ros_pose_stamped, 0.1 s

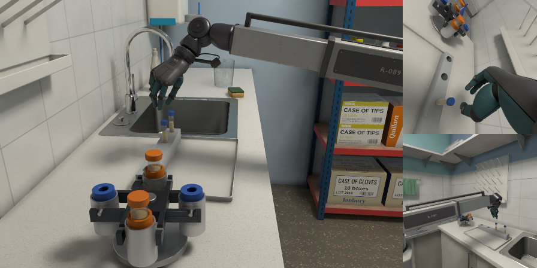R 822 -156 179, 29 -19 -94, 56 83 1, 29, tips 15 26 122, 24 70 123, 6 70 123, -9 31 78, -19 32 71. Base. Camera 691 819 465, 2 -93 -37, -100 -2 0
pose: {position: {x: 0.8222, y: -0.1558, z: 0.1793}, orientation: {x: 0.287, y: 0.941, z: -0.048, w: 0.171}}
gripper: {position: 0.0290}
thumb: {thumb_x: 0.0155, thumb_y: 0.0259, thumb_z: 0.1216}
index: {index_x: 0.0237, index_y: 0.0699, index_z: 0.1229}
middle: {middle_x: 0.0062, middle_y: 0.0700, middle_z: 0.1230}
ring: {ring_x: -0.0092, ring_y: 0.0315, ring_z: 0.0784}
little: {little_x: -0.0187, little_y: 0.0319, little_z: 0.0705}
base: {forward: 0.0000, left: 0.0000, turn_left: 0.000}

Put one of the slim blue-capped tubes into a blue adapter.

pose: {position: {x: 0.8220, y: -0.1648, z: 0.1553}, orientation: {x: 0.289, y: 0.940, z: -0.050, w: 0.172}}
gripper: {position: 0.0284}
thumb: {thumb_x: 0.0154, thumb_y: 0.0260, thumb_z: 0.1217}
index: {index_x: 0.0230, index_y: 0.0697, index_z: 0.1231}
middle: {middle_x: 0.0062, middle_y: 0.0701, middle_z: 0.1230}
ring: {ring_x: -0.0094, ring_y: 0.0314, ring_z: 0.0782}
little: {little_x: -0.0177, little_y: 0.0320, little_z: 0.0703}
base: {forward: 0.0001, left: 0.0000, turn_left: 0.000}
